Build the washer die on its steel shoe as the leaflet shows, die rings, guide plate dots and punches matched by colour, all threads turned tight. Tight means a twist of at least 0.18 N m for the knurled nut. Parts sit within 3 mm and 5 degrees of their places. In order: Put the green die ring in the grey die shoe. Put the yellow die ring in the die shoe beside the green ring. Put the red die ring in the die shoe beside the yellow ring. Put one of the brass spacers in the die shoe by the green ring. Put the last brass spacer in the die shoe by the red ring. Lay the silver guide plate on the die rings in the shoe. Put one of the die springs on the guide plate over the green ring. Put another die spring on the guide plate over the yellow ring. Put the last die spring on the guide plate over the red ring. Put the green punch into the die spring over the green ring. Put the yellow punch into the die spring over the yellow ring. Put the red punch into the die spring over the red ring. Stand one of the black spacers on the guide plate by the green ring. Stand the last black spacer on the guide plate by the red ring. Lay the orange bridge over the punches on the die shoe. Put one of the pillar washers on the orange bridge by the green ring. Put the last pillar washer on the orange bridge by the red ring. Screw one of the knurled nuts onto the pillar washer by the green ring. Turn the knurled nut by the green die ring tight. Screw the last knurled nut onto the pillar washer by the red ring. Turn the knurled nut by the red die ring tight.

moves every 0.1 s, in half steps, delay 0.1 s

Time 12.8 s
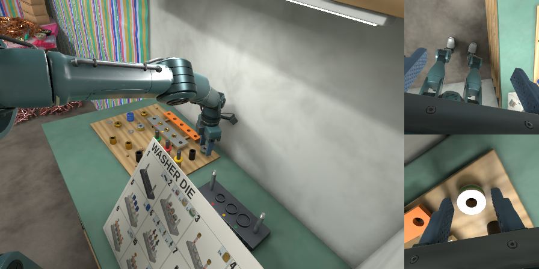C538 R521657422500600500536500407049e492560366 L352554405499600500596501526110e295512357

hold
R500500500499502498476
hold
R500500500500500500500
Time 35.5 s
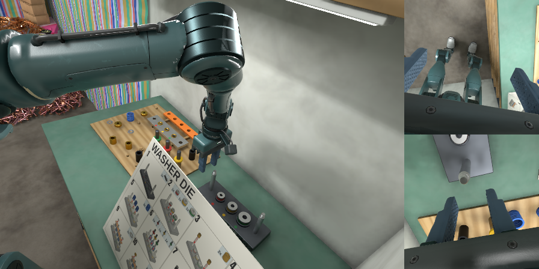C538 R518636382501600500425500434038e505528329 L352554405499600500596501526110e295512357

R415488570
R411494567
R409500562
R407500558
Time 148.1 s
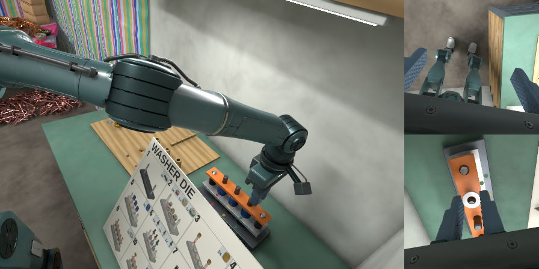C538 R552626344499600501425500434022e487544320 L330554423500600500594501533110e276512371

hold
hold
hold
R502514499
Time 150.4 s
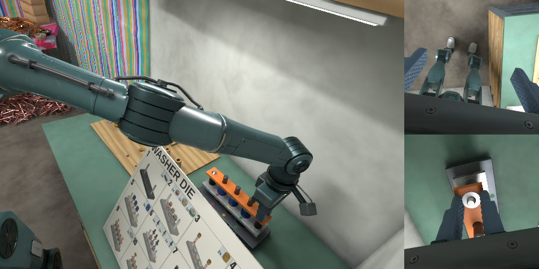C538 R556636340500600500425500433022e488554325 L330554423500600500594501533110e276512371

hold
hold
hold
R496488501
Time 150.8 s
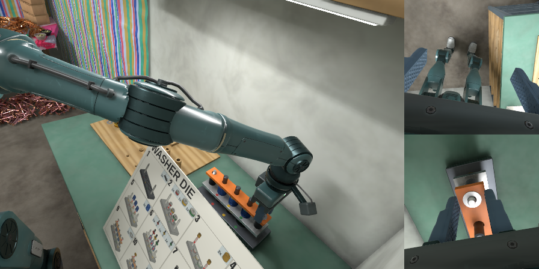C538 R556636341500600500425500433034e488554325 L330555423500600499594501533110e276512371

R488460508
R471448527e491446461
R443458549
R425474566
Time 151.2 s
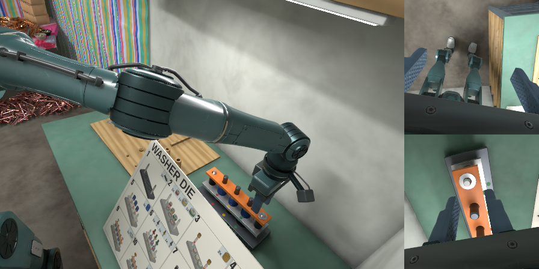C538 R552628344500600500425500433034e487547321 L330554423499600500594501533110e277512371

R416488571
R414496571
R416500571
R416500571501500502504
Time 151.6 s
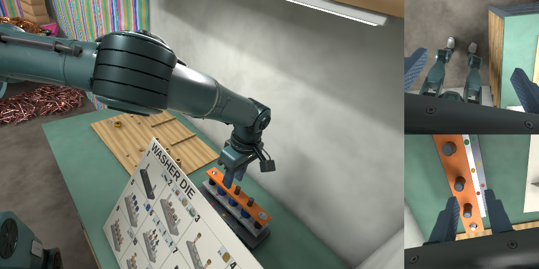C538 R534626360501600500425500434034e484535316 L330554423499600499594501533110e277512371

R416502571e501478516
R416502571e505486521
R417500573e507488527
R416498571
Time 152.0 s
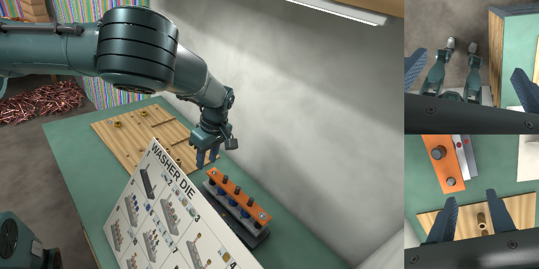C538 R515626375500600500425500433038e485529320 L330554423499600500594501533110e277512371

R416500571
R418500570
R418500570e512506547
R416500571e512514547
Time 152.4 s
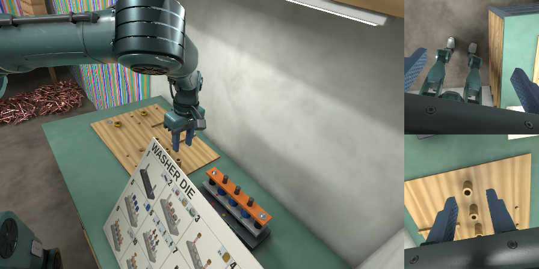C538 R497626390500600500425500433038e487527329 L330554423499600500594501533110e276512371

R416500571e511518557
R418500570e510520560
R416500571e508528567
R416500571e505530570
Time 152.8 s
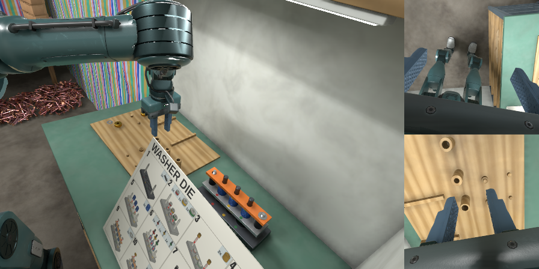C538 R481626404500600500425500433038e489530341 L330554423499600500594501533110e277512371

R416500571e502536573
R418500570
R419500572
R418502570
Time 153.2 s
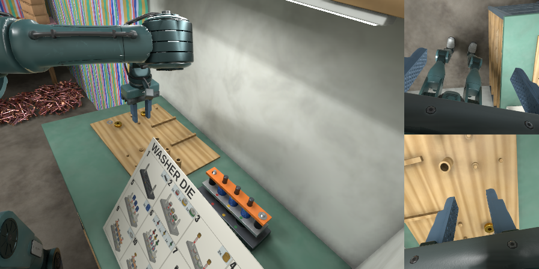C538 R461626421500600500425500434038e490538357 L330554423499600500594501533110e277512371

R416504571
R416508571
R418518568
R423532564
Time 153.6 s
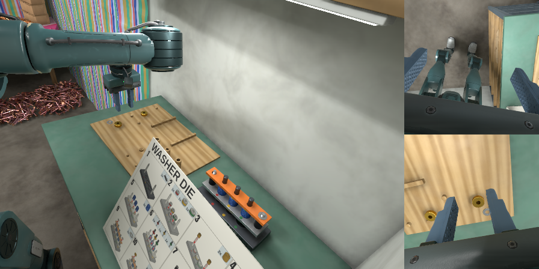C538 R442627436500600500425499434038e484547376 L330554423499600500594501533110e276512371

R426546563
R433562557
R443576549
R459580535502500499500
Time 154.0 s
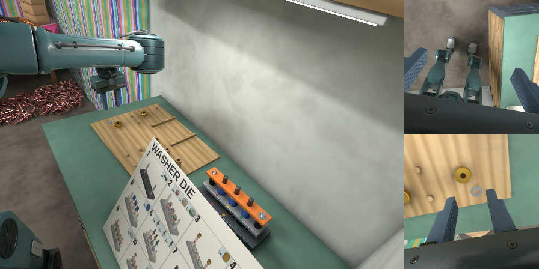C538 R427639449500600499425499434038e473558393 L330554423499600500594501533110e276512371

R477574520e465530527
R492554509e478516516
R499524503
hold
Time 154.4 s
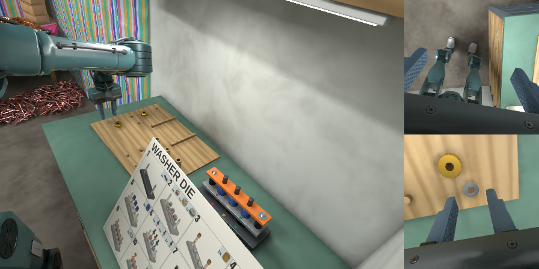C538 R422652454500600500425500434038e464565400 L330554423499600500594501533110e276512371

hold
hold
R500516500
R500530500
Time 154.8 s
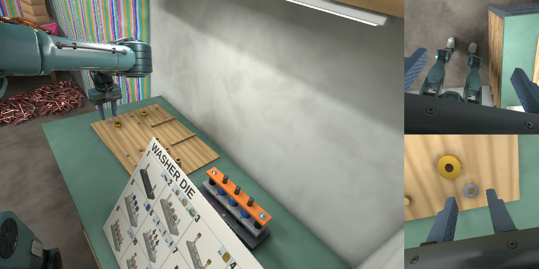C538 R422653453500600500425500434038e464565400 L330554423499600500594501533110e276512371

R502534499
R503528501
R500516500
hold
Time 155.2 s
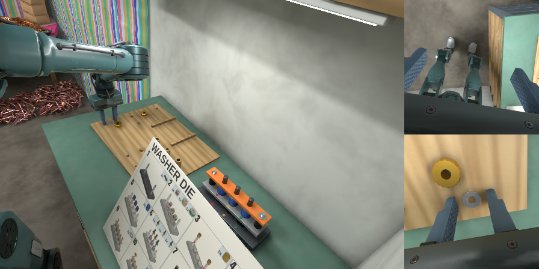C538 R422659453500600500425500433038e462568401 L330554423500600500594501533110e276512371

R500504500500500500476
hold
hold
hold
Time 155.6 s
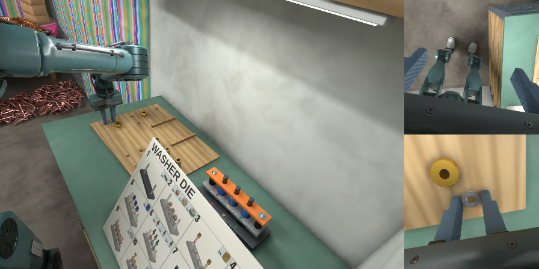C538 R422659453500600500425500433023e462568401 L330554423500600500594501533110e276512371

hold
hold
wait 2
R504476499
R507446496
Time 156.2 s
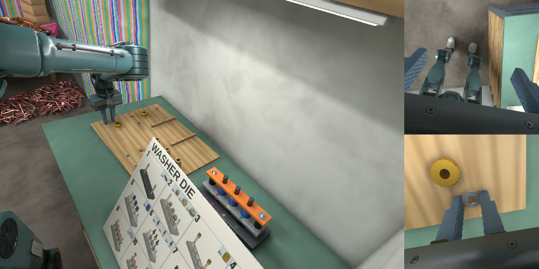C538 R422659453500600500425500433022e462568401 L330554423500600500594501533110e276512371

R517418488
R530406475
R547412463
R562424453
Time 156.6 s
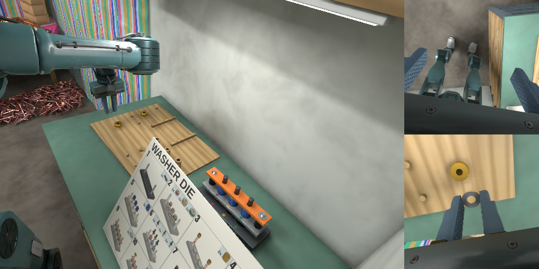C538 R427641450500600501425500433022e470560396 L330554423500600499594501533110e276512371

R572440446
R579456439
R584472436
R586484435
